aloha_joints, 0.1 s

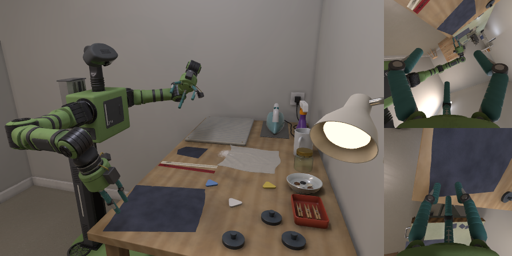R joints 110 80 -106 71 -68 84 -154, 468 -512 64, 22 30 -93, 55 75 37, 34. L joints 88 35 -53 90 118 -79 -37, 482 11 274, -2 -82 -57, 99 -10 10, 102. Torso joints 640. Camera 893 -1067 495, -30 91 -29, 95 31 -3
[1.528, 0.602, -0.922, 1.576, 2.061, -1.377, -0.652, 1.00, 1.912, 1.397, -1.858, 1.237, -1.193, 1.462, -2.685, 0.33, 0.640]

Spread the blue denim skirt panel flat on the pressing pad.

[1.682, 0.413, -1.116, 1.571, 1.990, -1.370, -0.838, 1.00, 1.928, 1.396, -1.873, 1.237, -1.189, 1.463, -2.684, 0.33, 0.639]
